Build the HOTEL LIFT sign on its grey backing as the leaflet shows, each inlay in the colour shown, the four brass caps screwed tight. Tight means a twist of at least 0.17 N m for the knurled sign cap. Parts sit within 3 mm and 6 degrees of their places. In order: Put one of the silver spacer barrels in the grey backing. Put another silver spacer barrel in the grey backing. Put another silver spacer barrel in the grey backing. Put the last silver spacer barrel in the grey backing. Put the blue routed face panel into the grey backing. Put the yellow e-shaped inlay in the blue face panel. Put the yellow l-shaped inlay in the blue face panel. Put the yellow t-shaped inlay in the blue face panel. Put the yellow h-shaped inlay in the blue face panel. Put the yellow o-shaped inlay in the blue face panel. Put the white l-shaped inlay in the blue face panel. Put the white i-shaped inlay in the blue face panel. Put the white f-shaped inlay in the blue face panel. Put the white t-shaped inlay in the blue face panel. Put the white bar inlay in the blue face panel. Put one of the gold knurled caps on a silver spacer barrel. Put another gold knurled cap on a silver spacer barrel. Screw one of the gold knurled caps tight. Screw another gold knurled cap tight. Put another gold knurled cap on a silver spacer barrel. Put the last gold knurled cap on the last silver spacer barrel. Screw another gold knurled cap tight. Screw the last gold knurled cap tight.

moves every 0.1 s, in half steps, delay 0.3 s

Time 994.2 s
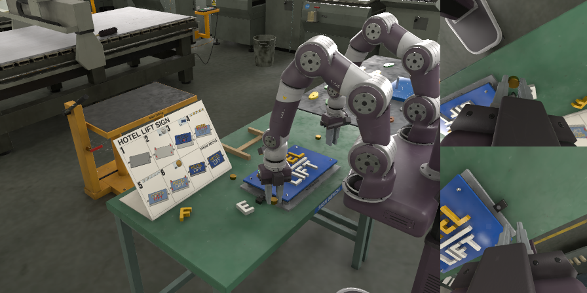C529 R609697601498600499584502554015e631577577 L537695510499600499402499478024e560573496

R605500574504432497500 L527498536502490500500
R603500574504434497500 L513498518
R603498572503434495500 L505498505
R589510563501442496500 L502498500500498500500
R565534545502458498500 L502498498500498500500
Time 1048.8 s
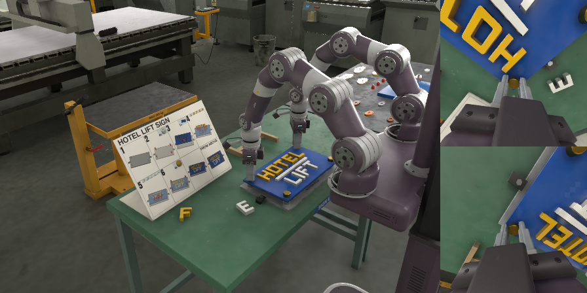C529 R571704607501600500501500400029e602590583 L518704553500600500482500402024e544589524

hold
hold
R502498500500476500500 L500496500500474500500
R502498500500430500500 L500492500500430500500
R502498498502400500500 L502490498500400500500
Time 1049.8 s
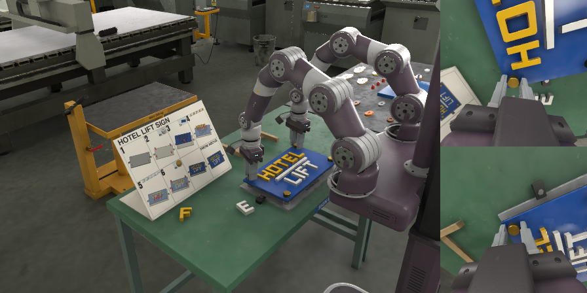C529 R571705607500600501570500429030e602590583 L518703553500600500556501417029e545588524

R502498500500388500500 L502498498500388500500
R502498498500390500500 L502498498498390500500
R502500498500390500500 L502498498498390500500
R500500498500390500500 L502498500500388500500
R500498500500388500500 L500498500500388502500
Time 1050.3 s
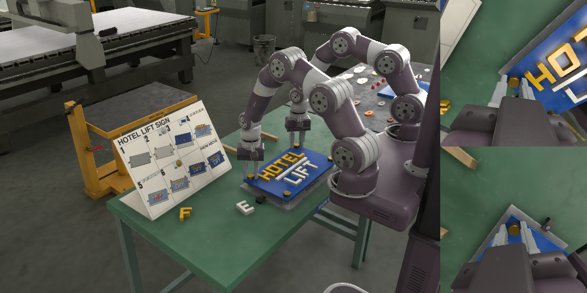C529 R571705607500600500596500527030e602590583 L518703553500600500600500509029e545588524

R502498500502388500500 L500498500500390502500
R502498498502390500500 L502498500500390500500
R502498498500390498500 L502498500500390500500
R502498500500390498500 L502500498500390502500
R502500500500390500500 L502500498500390502500
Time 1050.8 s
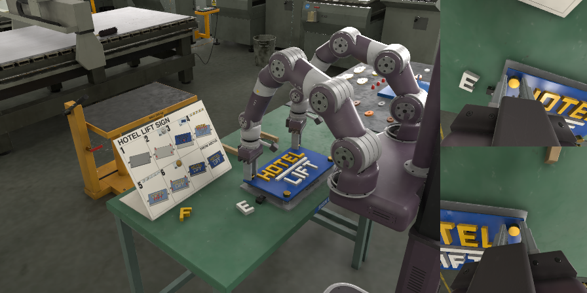C529 R570705607499600500522500598030e602590583 L518703553500600499540501592029e545588524

R502498498500388500500 L502498500500388500500
R502498498500390500500 L502498500500390500500
R502498500500390500500 L502498498500390502500
R502498500500390500500 L502498498500390502500
R500498498500388502500 L502500498500388500500
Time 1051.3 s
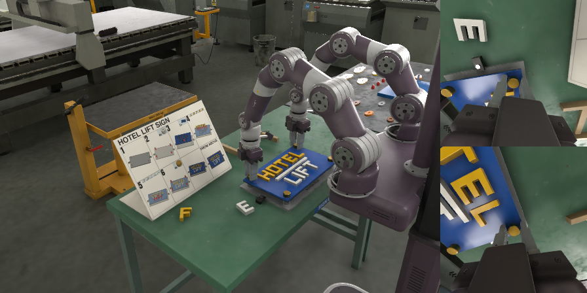C529 R571705607500600499426501567030e602590583 L518703554501600499439501579029e545589524

R500498498500390502500 L500500500500390500500
R502498500502416500500 L500500500500416502500
R502500500502462500500 L502500498500462502500
L502500500500490500500
R502498500500500500500
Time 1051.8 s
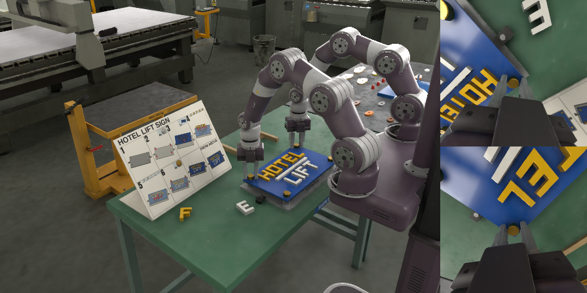C529 R570705607500600499405500470030e602590583 L518703553501600500401501488029e544589524

hold
R502498498
R502498498500500500470 L502500500500500502471
hold
hold
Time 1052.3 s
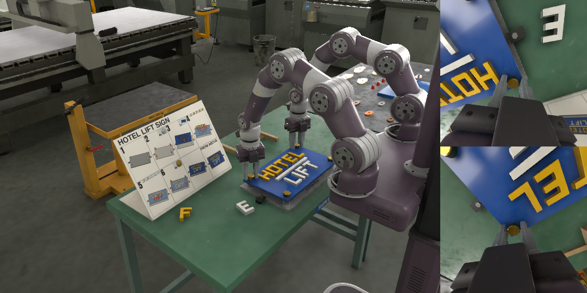C529 R571705607501600500408500461030e602590583 L518703553501600500402501478029e544589524

hold
R500500500500526502500 L500500500500528500500
R500500500500574502500 L500500500500574500500
R500500500500606500500 L500500500502604500500
R500500500500612500500 L500500500500614498500
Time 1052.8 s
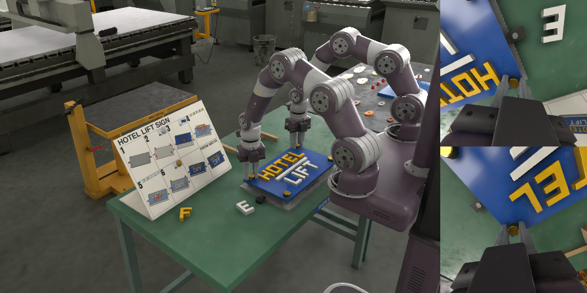C529 R571705607501600500407501464024e602590583 L519703553500600500402500481024e545589524

R500500500500614502500 L502500500500616500500
R500500500500616502500 L502500500500616500500
R500500500500616502500 L502500500500616498500
R502500500500616502500 L502500498500616498500
R502500500500616502500 L502500498500614498500
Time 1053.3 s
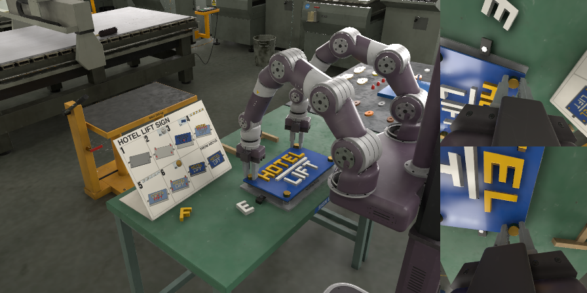C529 R571705607500600500419500558024e602590583 L518703553500600500431500573024e545589524

R502500500500616500500 L502500498500616500500
R502500498500616500500 L502500498500616500500
R502500498500616500500 L502500498500616500500
R502498498500616500500 L502500498500616500500
R502500498500616500500 L502500498500616500500
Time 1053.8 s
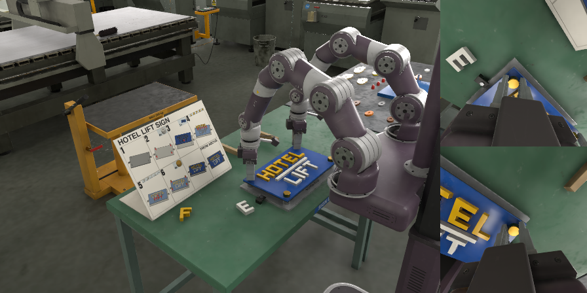C529 R570705607500600500516500599024e602590583 L518703554500600500534500594024e545589524

R502500498500614502500 L502500498500616500500
R502500498500614502500 L502500498500614498500
R502500498498616500500 L501500496500614498500
R499498496498616502500 L499500496500616500500
R499498496500616502500 L499498496500616500500
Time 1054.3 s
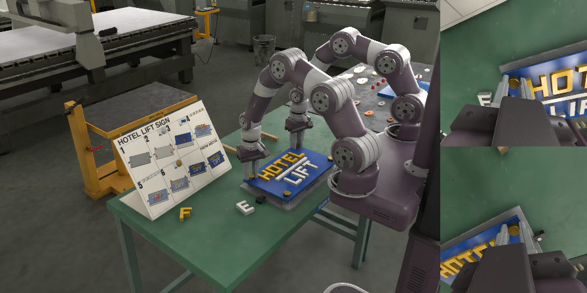C529 R571705607500600501595500530024e602590583 L518703554499600500599500512024e545589524

R499498496500616500500 L500498498500616500500
R499500496500614502500 L500500498500616500500
R500500498500616502500 L500500498500616500500
R500498498500614500500 L500500498500614500500
R500498498500616500500 L500498498500616500500
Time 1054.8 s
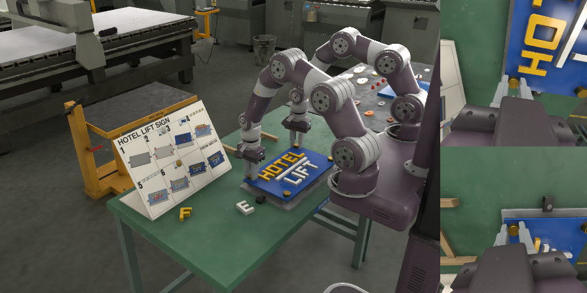C529 R571705607501600500569500428024e602590583 L519703554500600500555500416024e545589523

R498498498500588502500 L500498498500588500500
R498498498500542502500 L500498498500540500500
L500498498500510500500
hold
hold
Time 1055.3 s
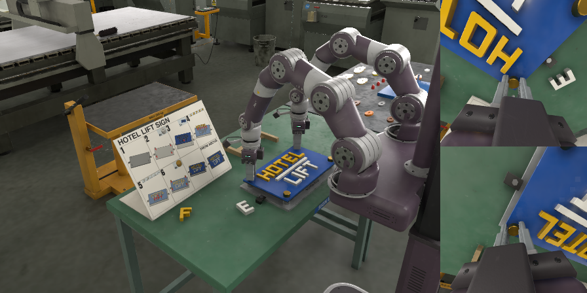C529 R571705607501600500483500402024e602590583 L519703553500600500465500406024e545589523

R498498498500500500514 L500498498500500500515
R498498498500500500506 L500498498500500500505
hold
hold
R504498499500474502500 L502498500500474500500
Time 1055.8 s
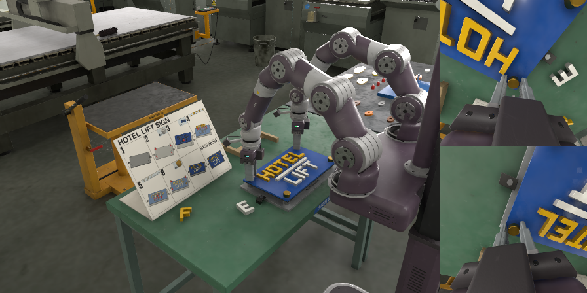C529 R570705607501600500480500402038e602591583 L518703553500600500463500407039e545589523

R502498500500430500500 L502496500500428502500
R502498498500398500500 L502494498500398502500
R500498498500388500500 L502496498500390500500
R502500500500388500500 L500498498500388500500
R502500500500390500500 L500498500500390500500
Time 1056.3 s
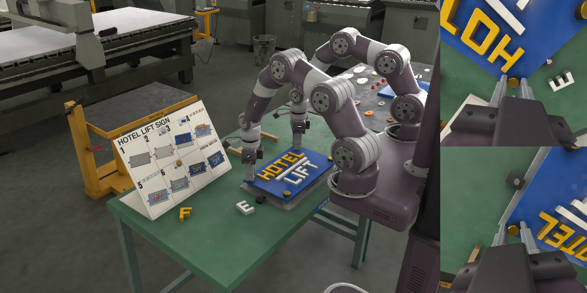C529 R570705607501600500515500401030e602590583 L518703553500600500498500400029e545589523

R502498500500390500500 L502498500500388500500
R500498498500392500500 L502498498500390502500
R502498498500390500500 L502498498498390502500
R502498500500390500500 L502500500500390500500
R502498500500390500500 L502500500500388500500
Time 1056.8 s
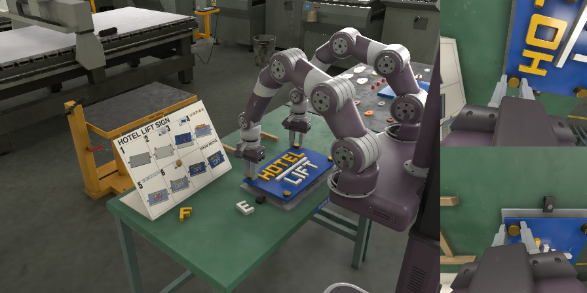C529 R571705607500600500594500466030e602590583 L518703553500600500587500450029e545589523

R500498498500390500500 L502498498500390500500
R500498498500390500500 L502498498500390500500
R502498500500390500500 L502498498500388500500
R502498500502390500500 L502500498500388500500
R502498498502390500500 L502498500500390500500
